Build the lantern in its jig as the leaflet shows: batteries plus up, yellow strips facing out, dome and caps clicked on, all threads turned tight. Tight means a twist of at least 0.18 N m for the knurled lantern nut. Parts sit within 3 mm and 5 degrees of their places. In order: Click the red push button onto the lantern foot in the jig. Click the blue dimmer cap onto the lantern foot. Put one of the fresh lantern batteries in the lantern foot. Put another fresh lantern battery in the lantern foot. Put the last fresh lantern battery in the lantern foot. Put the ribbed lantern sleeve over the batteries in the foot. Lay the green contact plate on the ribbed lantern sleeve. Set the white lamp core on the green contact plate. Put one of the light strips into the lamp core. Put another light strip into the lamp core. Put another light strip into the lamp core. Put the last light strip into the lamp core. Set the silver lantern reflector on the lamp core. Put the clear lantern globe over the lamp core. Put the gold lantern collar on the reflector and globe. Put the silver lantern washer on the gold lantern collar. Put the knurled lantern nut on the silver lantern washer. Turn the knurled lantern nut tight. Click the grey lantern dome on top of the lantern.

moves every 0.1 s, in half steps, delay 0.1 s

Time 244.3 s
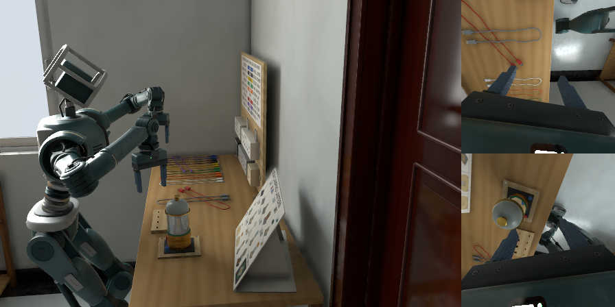C516 R434638614502600501420503440080e394609553 L421633747500600500401500514080e382600807

R422478461
R441492471
R464506482
R484508492
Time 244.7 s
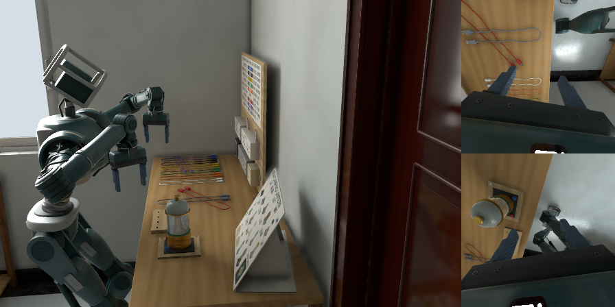C516 R421635607502600501420502440080e381611549 L421633747500600500401500514080e382600807

hold
R500500500
hold
hold
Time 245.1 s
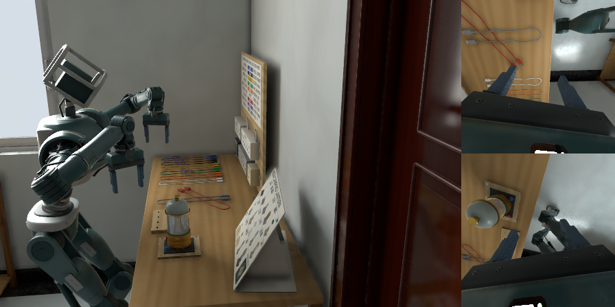C516 R420636607501600501420502440080e380611549 L421633747500600500401500514080e382600807

hold
hold
hold
hold
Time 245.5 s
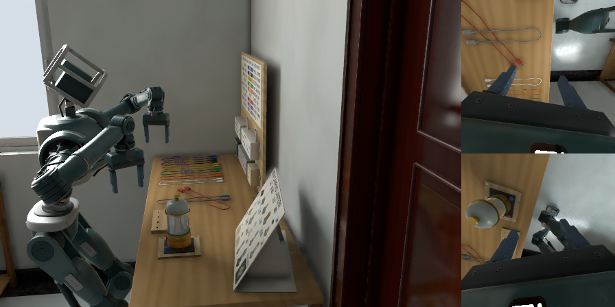C516 R420636607501600501420502440080e380611549 L421633747500600500401500514080e382600807

done
